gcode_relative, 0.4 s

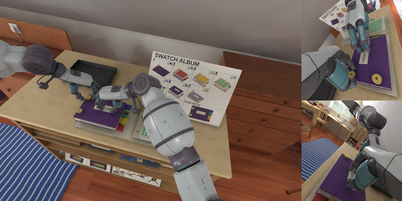R 693 4 100, -5 29 -96, -15 94 29, 26, tips 21 35 153, 30 81 155, 6 82 154. L 717 132 93, 0 2 -100, -70 72 1, 30, tips 21 -33 153, 34 -83 154, 9 -82 154. Base. Camera 369 -301 672, 61 19 -77, 37 -92 7

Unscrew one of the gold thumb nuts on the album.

T1 G91 G1 X0.0 Y0.0 Z0.0 A0.0 B0.0 C0.0 S30.1
T2 G91 G1 X-0.2 Y-0.3 Z0.2 A-0.2 B0.0 C-28.1 S30.2
